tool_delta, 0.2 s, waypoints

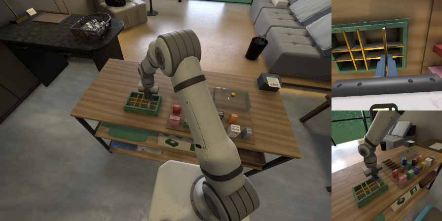R -98 678 566, 0 100 -1, 98 0 -20, 3. Base. Camera 770, 0 82 57, 100 0 0

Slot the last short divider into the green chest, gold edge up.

R500500501500501500497 B500500500
